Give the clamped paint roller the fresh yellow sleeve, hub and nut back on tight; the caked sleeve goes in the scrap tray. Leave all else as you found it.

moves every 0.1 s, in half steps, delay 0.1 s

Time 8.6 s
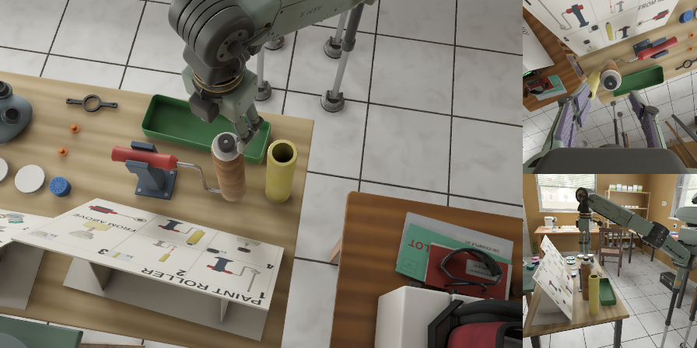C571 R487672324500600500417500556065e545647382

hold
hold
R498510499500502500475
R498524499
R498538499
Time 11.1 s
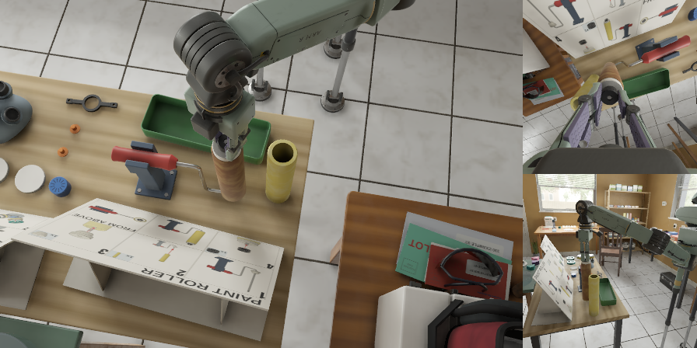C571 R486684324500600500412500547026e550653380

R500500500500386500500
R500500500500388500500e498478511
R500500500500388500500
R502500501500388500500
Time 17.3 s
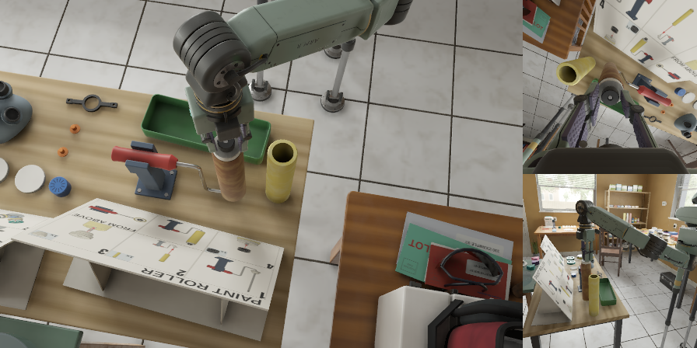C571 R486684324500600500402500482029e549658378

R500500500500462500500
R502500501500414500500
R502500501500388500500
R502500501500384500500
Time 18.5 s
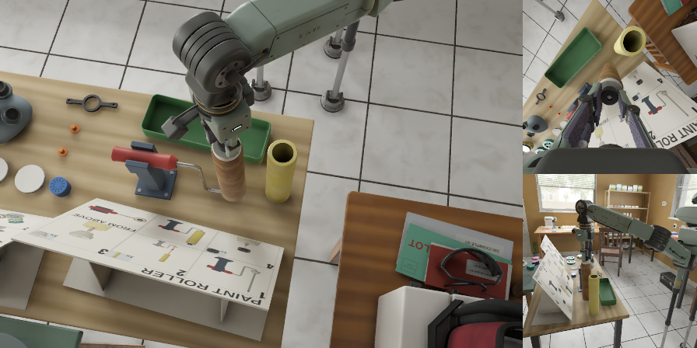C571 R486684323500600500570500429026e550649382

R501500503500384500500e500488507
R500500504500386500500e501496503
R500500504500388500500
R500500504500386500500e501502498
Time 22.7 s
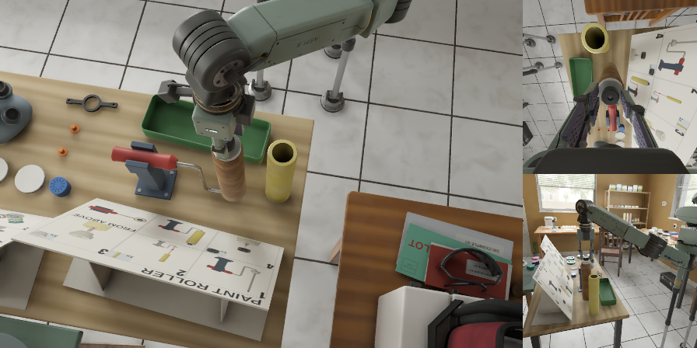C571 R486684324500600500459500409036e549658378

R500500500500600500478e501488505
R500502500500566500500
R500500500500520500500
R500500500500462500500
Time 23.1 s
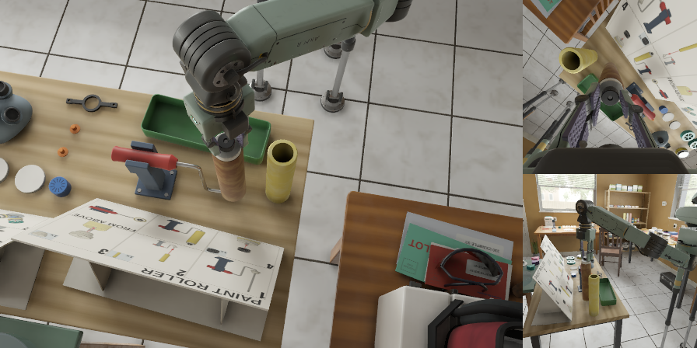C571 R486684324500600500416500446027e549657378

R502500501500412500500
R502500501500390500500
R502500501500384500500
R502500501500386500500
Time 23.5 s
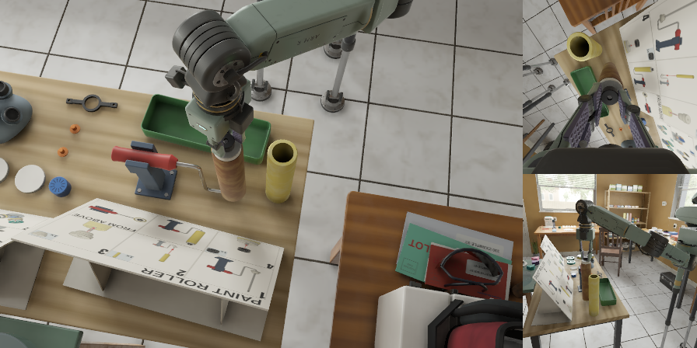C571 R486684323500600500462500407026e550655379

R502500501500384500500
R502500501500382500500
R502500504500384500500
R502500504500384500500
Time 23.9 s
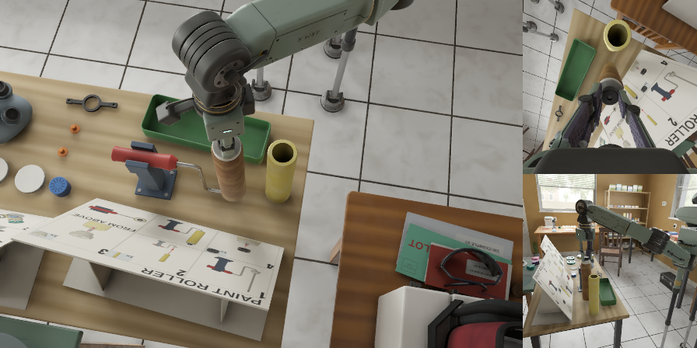C571 R486684323500600500544500410026e550652381

R502500504500386500500
R501500503501386498500
R501500503503382499500
R500500504502384501500
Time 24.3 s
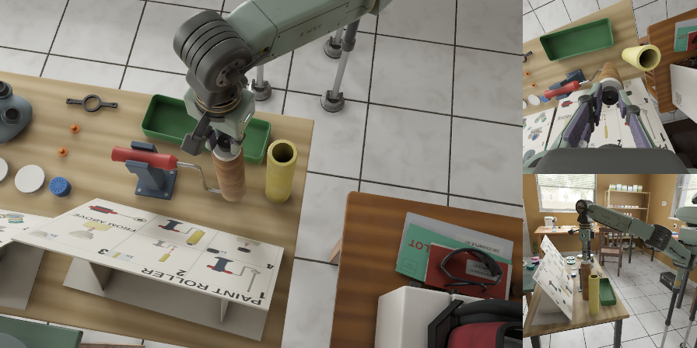C571 R486684323500600500596500472026e550648383

R500500504500386500500e501496503
R500500504501384498500
R500500504502386501500e499504497
R500500504502384501500
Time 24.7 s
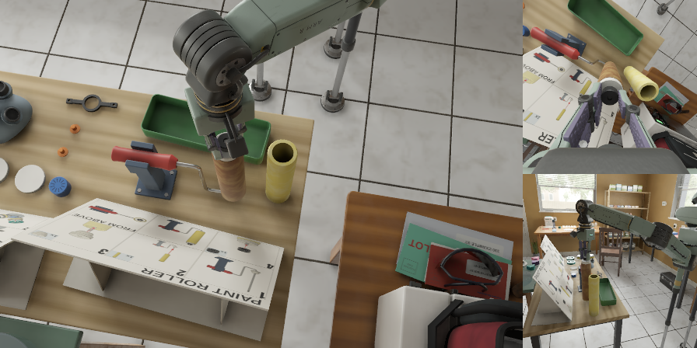C571 R487684323500600499586500552026e550647384

R498500503502384501500e500498500
R498500503500384500500e500504496
R498500503500384500500
R499500502502382501500
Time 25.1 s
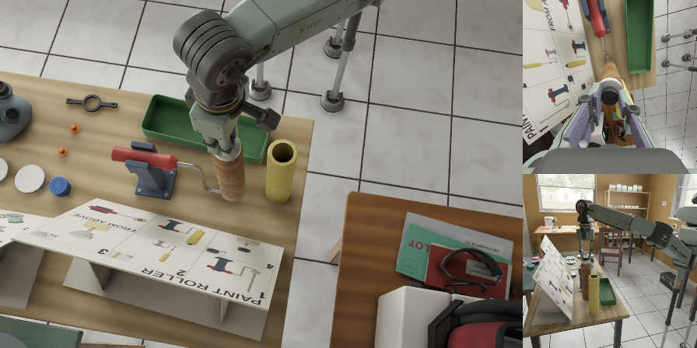C571 R487684323500600500518500598026e550647383

R499500502502392501510
R499500502500426500500
R499500502500470500500
hold
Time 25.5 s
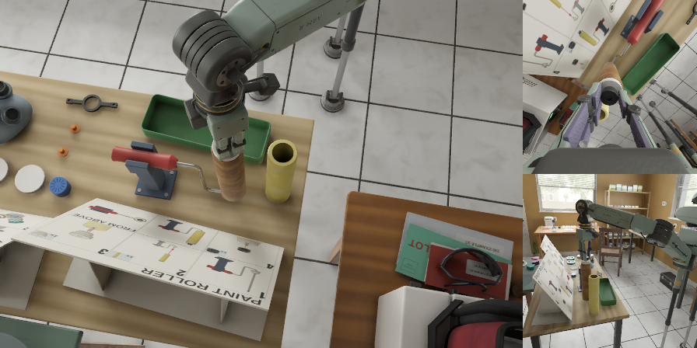C571 R486684324500600500456500590033e549644385

hold
hold
hold
R500500500500546500500
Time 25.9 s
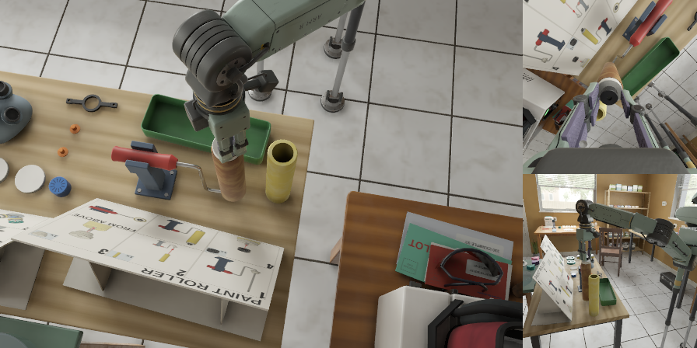C571 R486684324500600500458500591036e549644385

R500500500500592500500
R500500500500612500500
R500500500500612500500
R500500500500614500500
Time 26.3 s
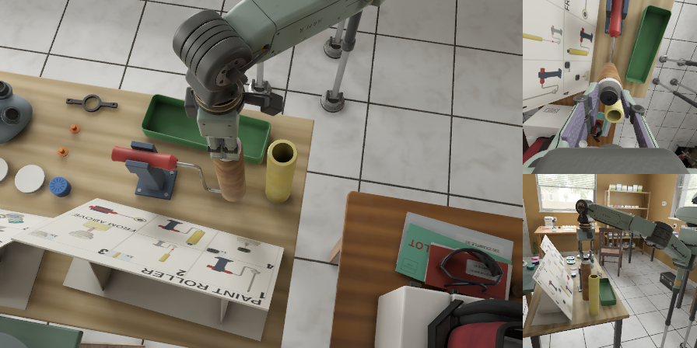C571 R486684324500600500526500596036e550647383

R500500500500614500500
R500500500500612500500
R500500500500614500500
R500502500500616500500
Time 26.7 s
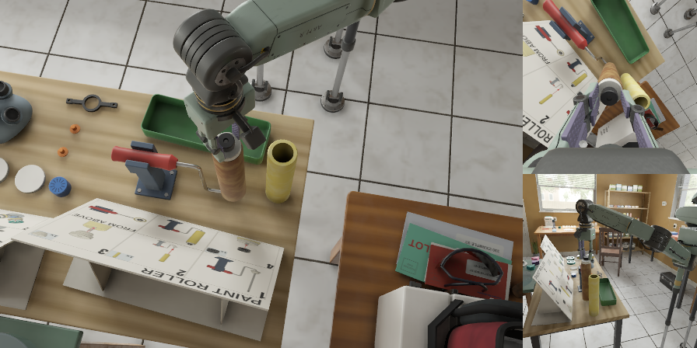C571 R486684324500600500589500546036e550651381

R498500499500616500500
R500500500500612500500
R500500500500612500500
R500500500500612500500
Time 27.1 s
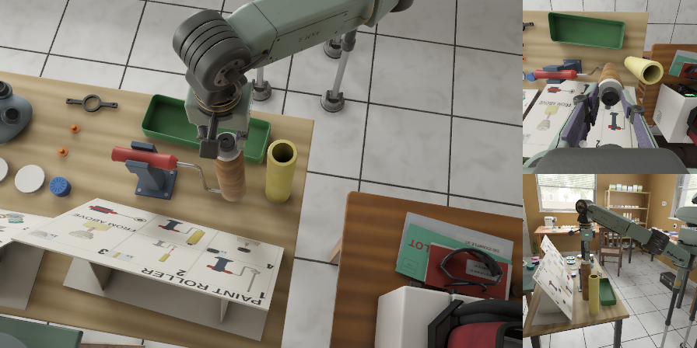C571 R486684324500600500593500464036e550654380

R500500500500612500500
R500500500500612500500
R500500500500612500500
R500502500500614500500
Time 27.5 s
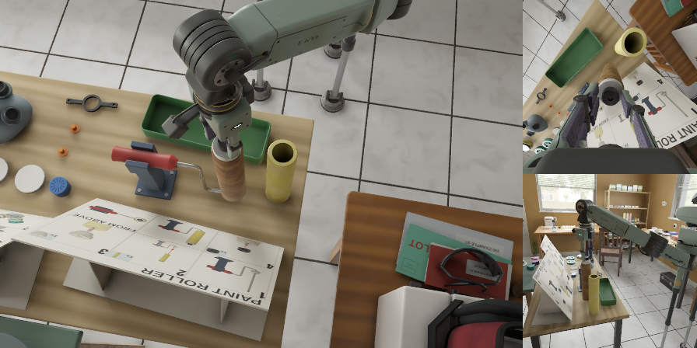C571 R486684324500600500537500407036e549657378

R500500500500614500500
R500500500500614500500e501496503
R500500500500612500500
R500500500500614500500
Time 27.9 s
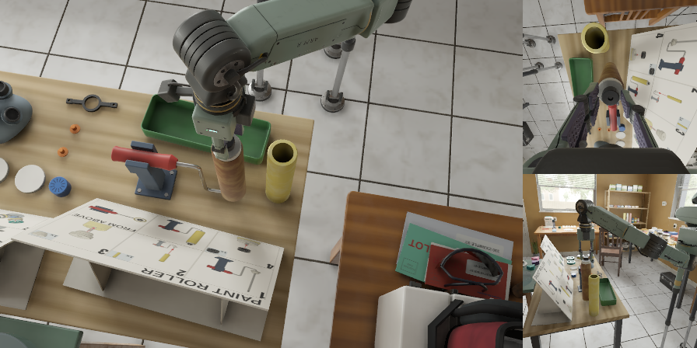C571 R486684324500600500447500415036e549657378

R500500500500606500478
R500500500500574500500
R500500500500524500500
R500500500500466500500
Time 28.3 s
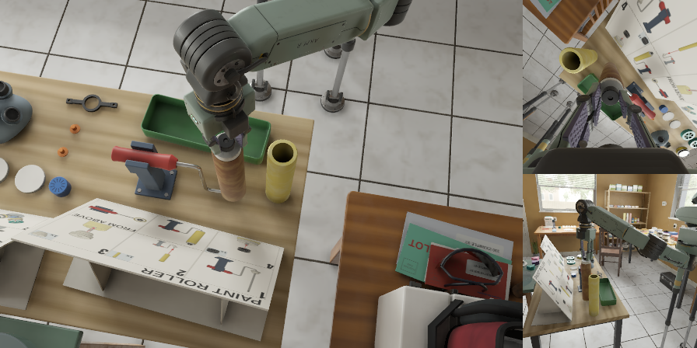C571 R486684323500600500419500442026e549659378

R502500501500420500500
R502500501500396500500
R501500503501394498500
R501500503501392498500
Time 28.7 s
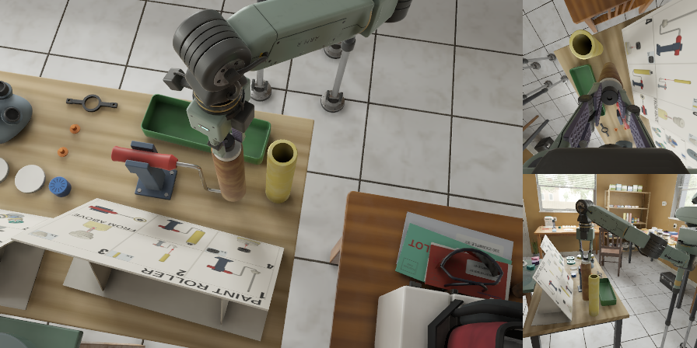C571 R486684323500600500468500405026e549657378

R501500503500392500500
R501498503500392500500
R501498503500394500500
R501498503500392500500
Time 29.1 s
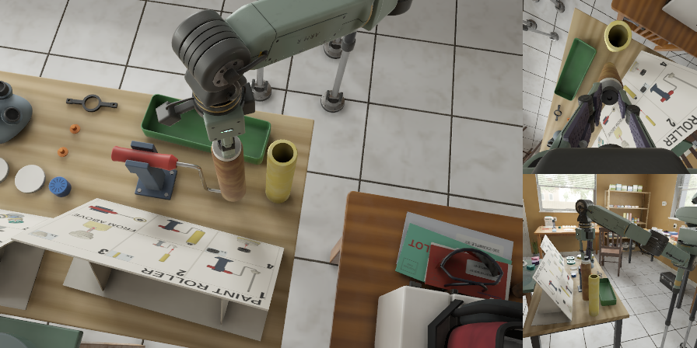C571 R486684323500600500542500409026e549654380

R501498503500390500500
R501498503500394500500
R501498503500394500500
R501498503500394500500
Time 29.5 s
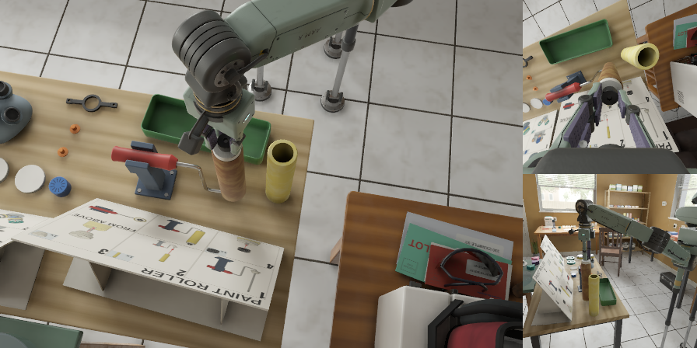C571 R486684323500600500594500465026e549651381

R500498504500394500500
R500498504500392500500
R498496503500390500500
R498496503500394500500
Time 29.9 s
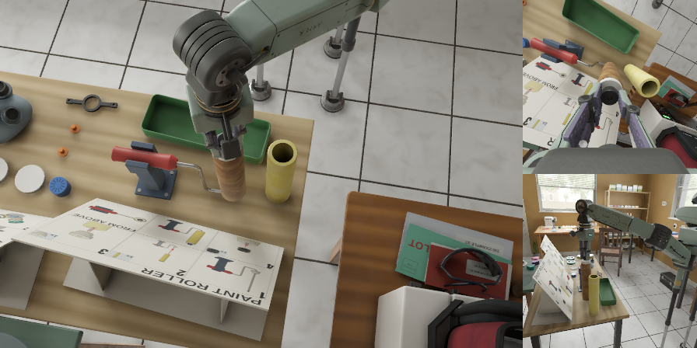C571 R487683323500600500591500541026e549647383

R499496502500394500500e499496502
R499496502500392500500e501504498
R499496502500394500500
R499496502500392500500e500502500
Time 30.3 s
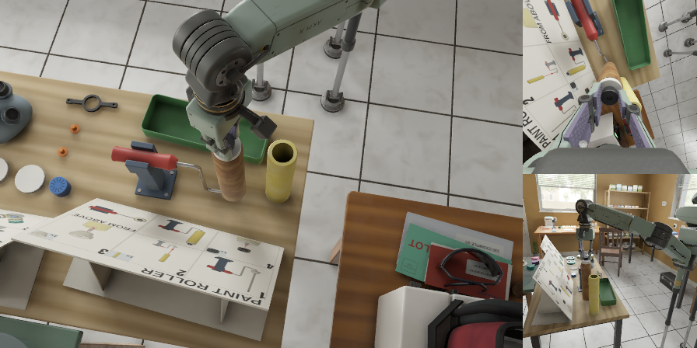C571 R487683323500600500537500593026e549647384

R499496502500394500500
R499496502500396500500
R499498502500402500500e499490506
R500500500500438500500
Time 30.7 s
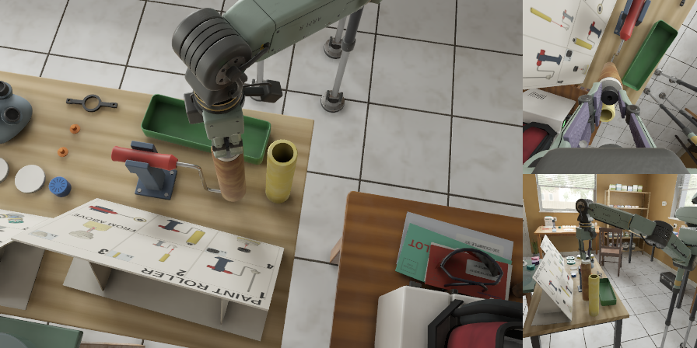C571 R486683324500600500463500593026e549645384

R500502500500476500500
hold
hold
R500488500
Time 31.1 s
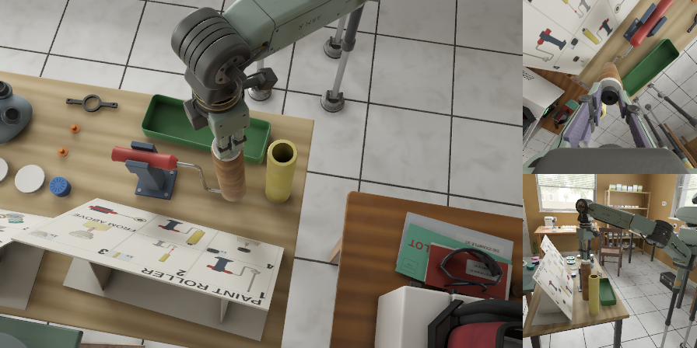C571 R486683324500600500454500589026e549645384

R499474502500502500500
R487458506500506500500
R471452511500514500500
R444474521500522500500
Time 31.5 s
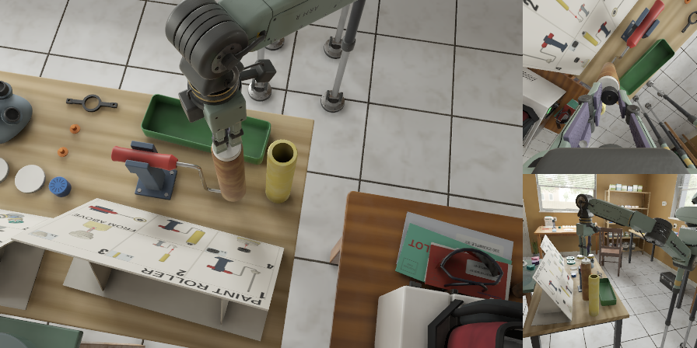C571 R483675325500600500458500591026e544643385

R420508530500528500500
R409538538500530500500
R409554538500530500500
R413562540500532500500
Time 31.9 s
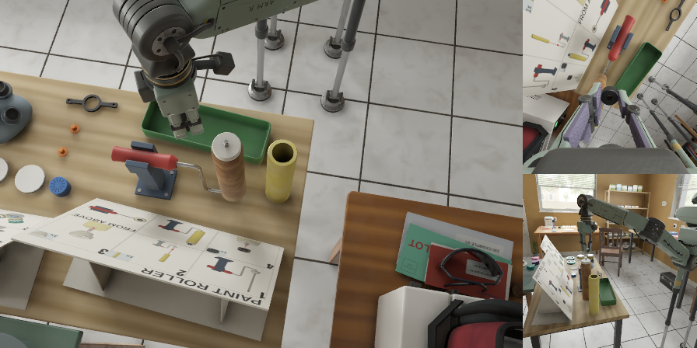C571 R466681332500600500478500598026e536645383

R415566539500532500500
R419570536499530502500
R421572537501530503500
R421574537501532503500
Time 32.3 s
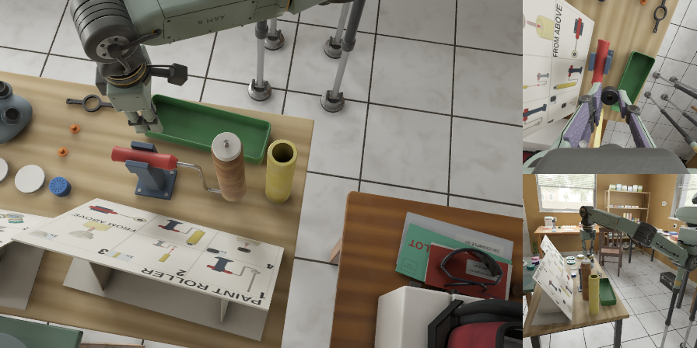C571 R448696340500600500501500600026e527651380

R423576537500532500500
R426576536500530500500
R429578535499530502500
R432582535499532502500
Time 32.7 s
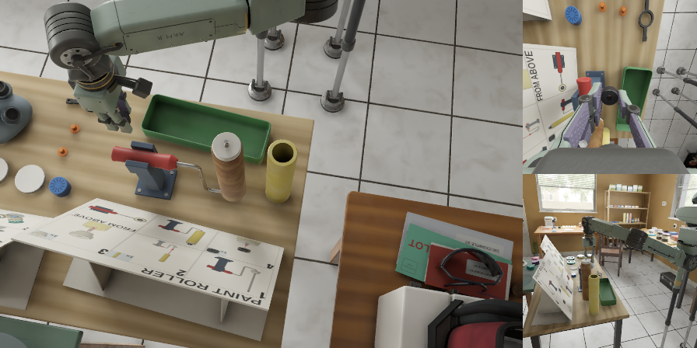C571 R432712348500600500524500597026e517660377

R434584534499532502500
R438588531500530500500
R445590528500528500500
R459594523499524502500
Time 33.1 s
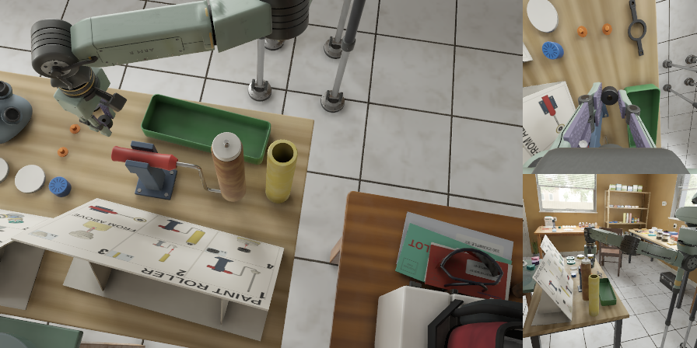C571 R419731354501600500545499589026e506670377

R473596515499518502500
R487588506501510503500
R496572502
R502550501
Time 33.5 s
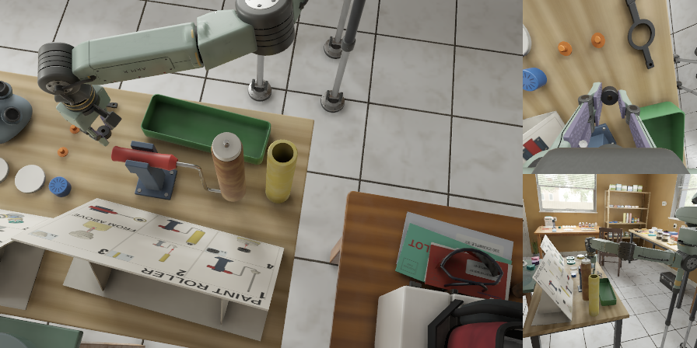C571 R415751356500600500553500585026e503679376

R500536500
R500522500
R500512500
hold
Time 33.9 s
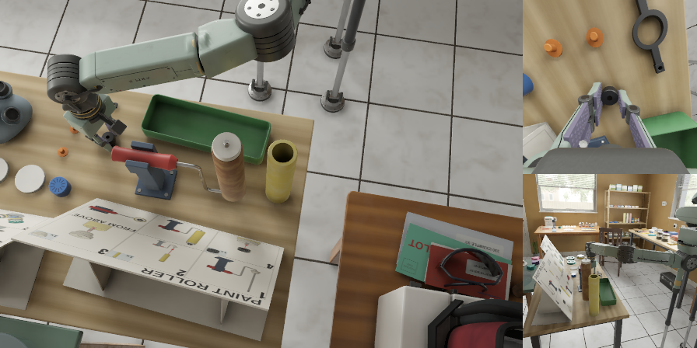C571 R415755356499600500553500585026e503682376

hold
R500500500500502500513
hold
hold
hold
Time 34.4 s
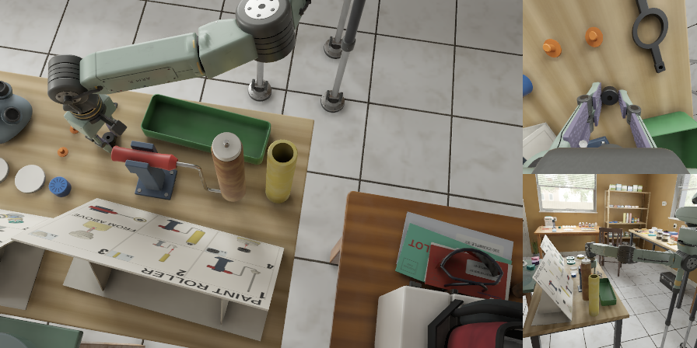C571 R415755356499600500554500584034e503682376

R500498500
R500486500
R500466500500500500523
R502436501
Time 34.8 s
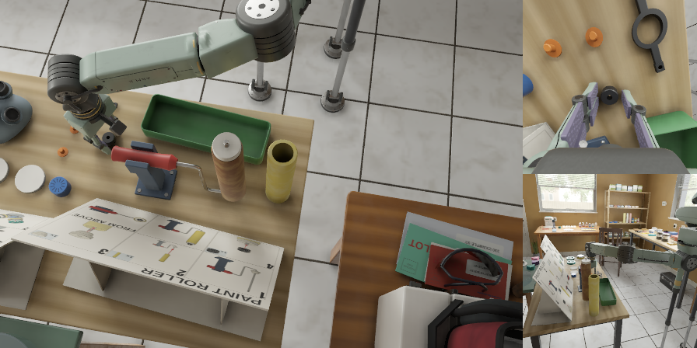C571 R415753356499600500554500584039e503680376

R505410499500498500500
R515398495498496499500
R528400491501492498500
R543404485501490498500
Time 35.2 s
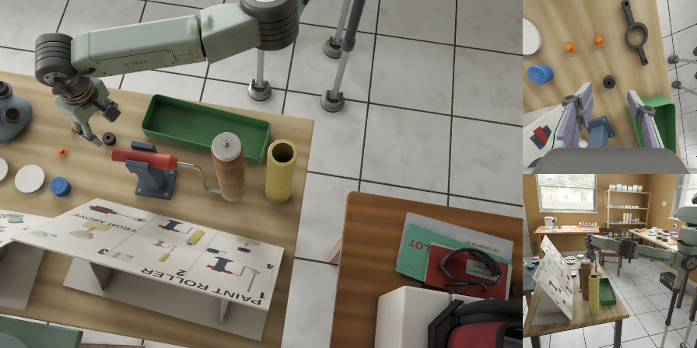C571 R418732356500600500551500586062e506670377

R555406481500488500500e545456498
R563410479500486500500
R567416476501484498500
R569420473501486498500
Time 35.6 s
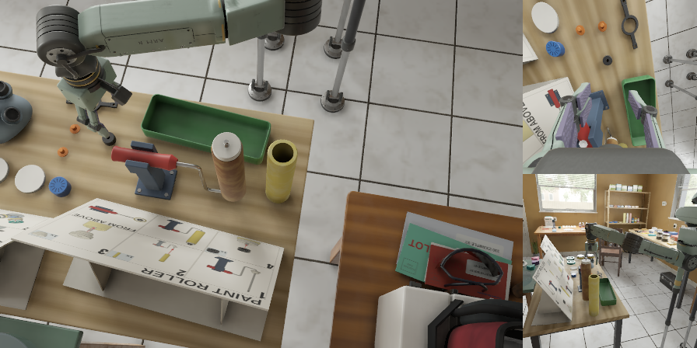C571 R429715352499600499544501590062e517660377

R573422470501486498500
R576426468502486501500
R580428465500484500500
R578432464501486498500
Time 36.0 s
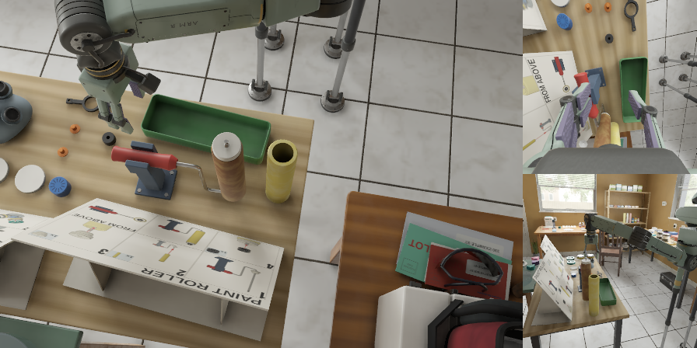C571 R445698345499600500534501594062e530652379

R577432463501486498500
R581434459501486498500
R582440457501486498500
R583446456500486500500
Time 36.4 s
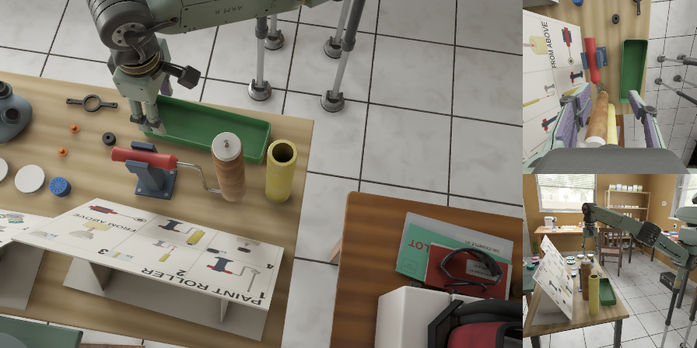C571 R464683336500600500522500597062e538646382

R584452454500486500500
R582468453501486498500
R578490453499486497500
R558522464498490499500
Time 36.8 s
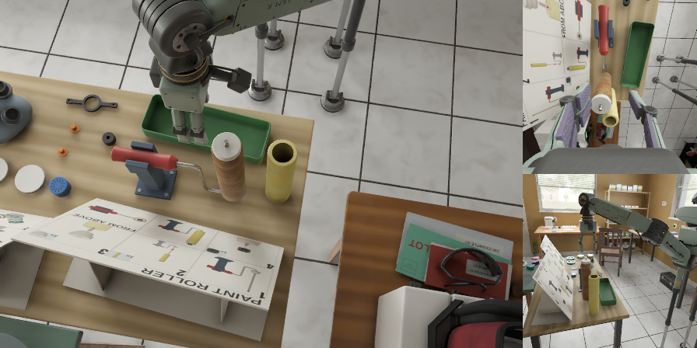C571 R480675328500600500513500599062e545644384

R533544480500494500500
R515552490
R504548498
R499532502
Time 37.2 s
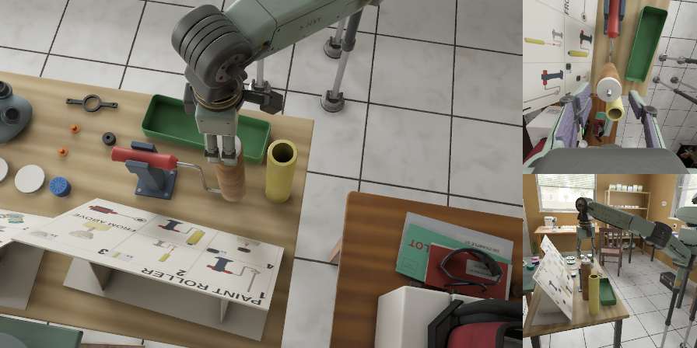C571 R486684323500600500509500600062e550648383

R500518500
R501508498
hold
hold
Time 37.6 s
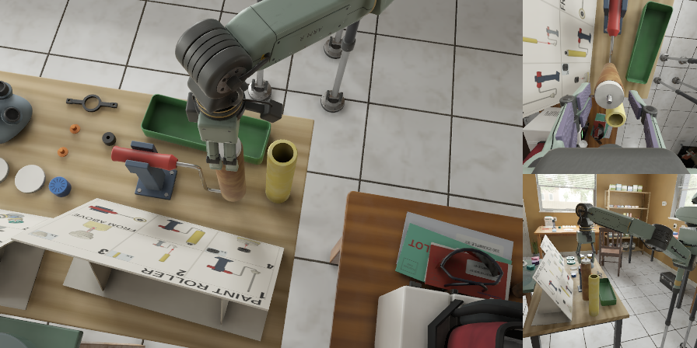C571 R486688324500600500509500600062e551649383

R499498502500500500472
hold
R500500500
hold
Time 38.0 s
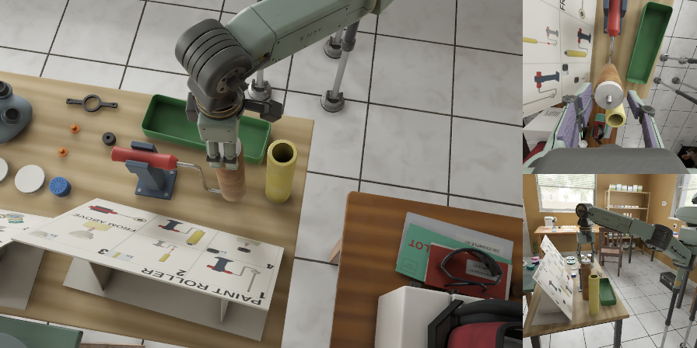C571 R486688324500600500509500600047e551649383

hold
hold
hold
hold
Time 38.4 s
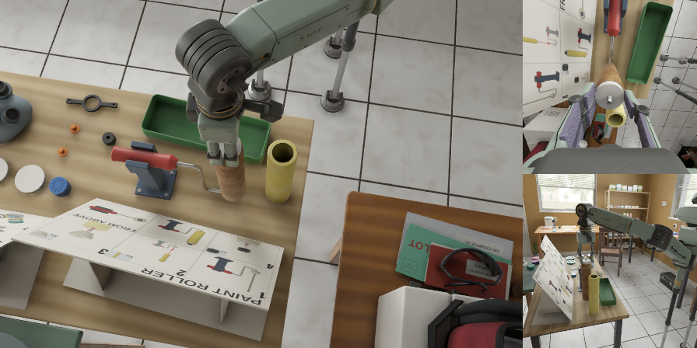C571 R486688324500600500509500600046e551649383

hold
hold
R500488500
R500474500
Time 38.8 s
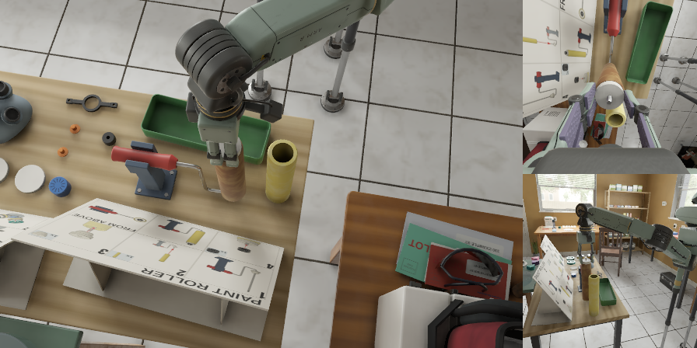C571 R486687324500600500509500600045e551649383

R499454502
R499440502
R493436508500502500500
R485448519498508499500
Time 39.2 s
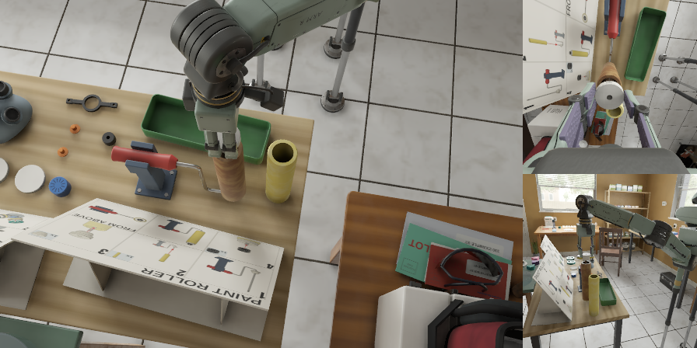C571 R486676324500600500510500600045e547644384

R466484538500514500500e493496500
R452526551500520500500
R443558555501522498500
R438568556502522501500
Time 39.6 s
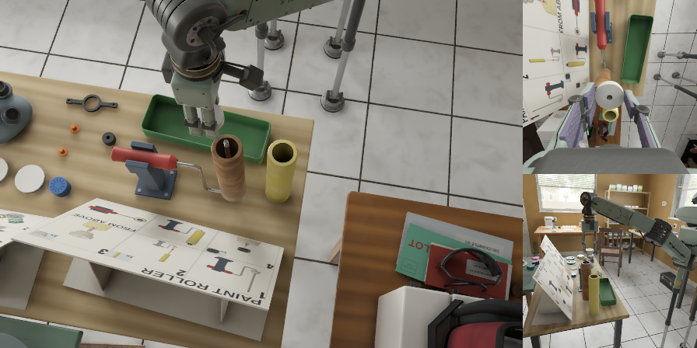C571 R477678334500600499523501597045e546645384

R434572559502524501500
R435570557502524501500
R430570557502524501500
R429568556500524500500
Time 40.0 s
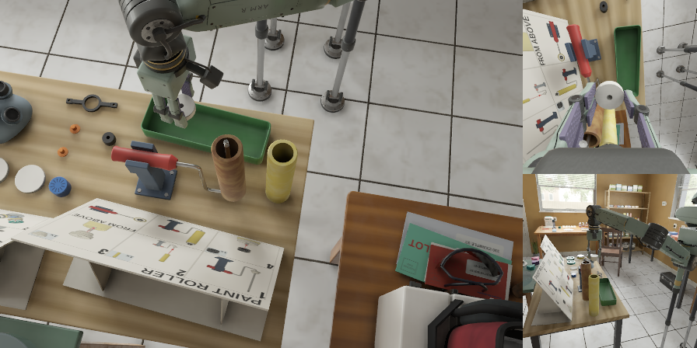C571 R463694346500600500539500592045e544650381

R426568557500524500500
R427564555499522502500
R425566554501522503500
R422566555502524501500
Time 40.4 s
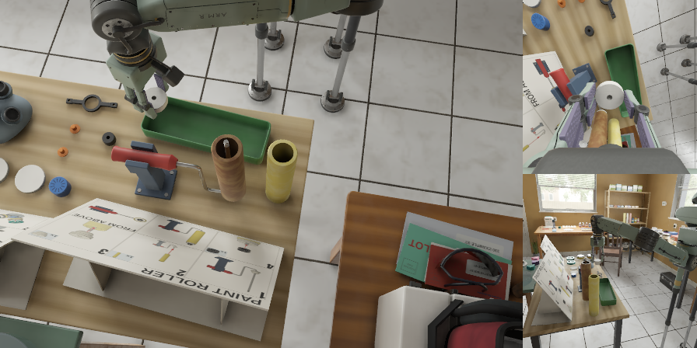C571 R447708358500600500554500584045e534655378

R423566553500524500500
R424566551499524502500
R430572545499524502500
R436580539501522503500e442550492
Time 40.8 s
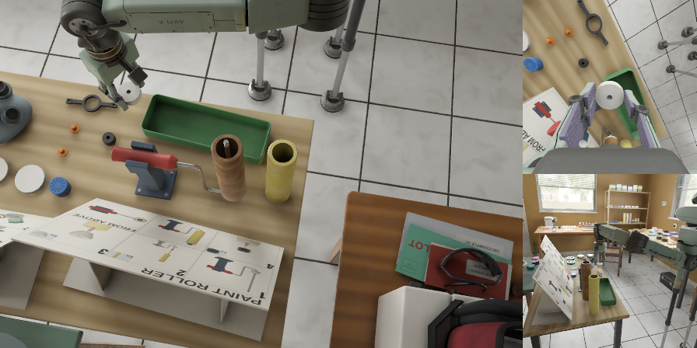C571 R429725369501600500570500571045e520662376

R454588529502516501500
R470594520500510500500
R485586510
R496570502499502502500
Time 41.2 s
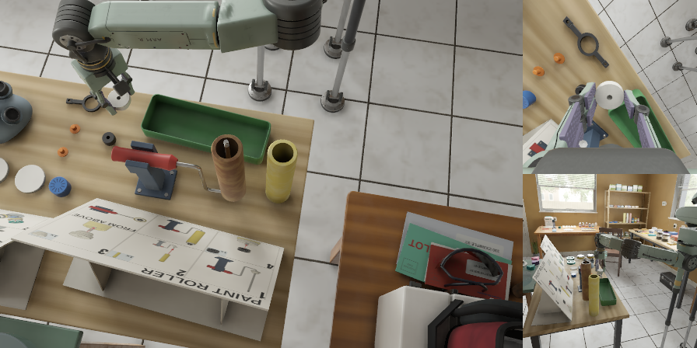C571 R423742373501600500574499567045e513672374

R501550498
R501536498
R500522500
R500512500
